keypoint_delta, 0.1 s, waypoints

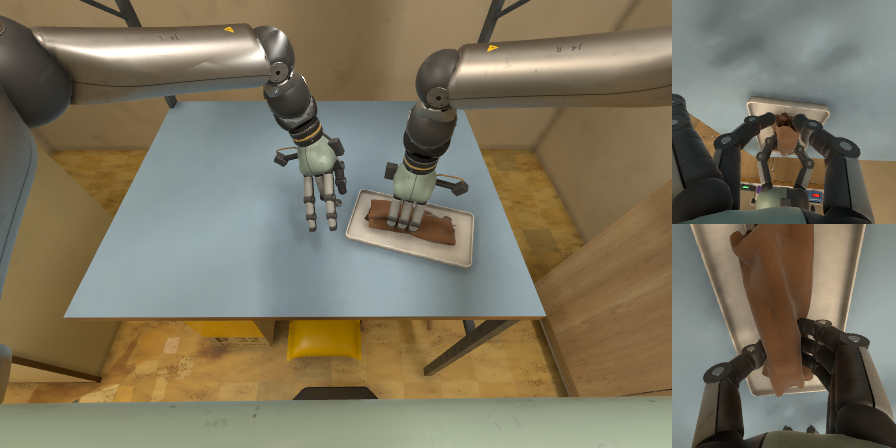R 151 538 400, 0 100 -3, -29 -3 -96, 28, tips 0 -23 145, 23 22 146, 0 23 146, -23 23 146. L 7 506 430, 38 91 -17, 28 6 96, 19, tips 0 19 145, 23 -103 129, 0 -17 147, -23 -102 129. Base. Camera 575, 0 82 57, 100 0 0

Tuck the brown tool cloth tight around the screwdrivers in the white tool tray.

R501498500496501496499501504t500500500i500500500m500499499r500499499 L500500500t500500500i500500501m500500500r500500500 B500499500
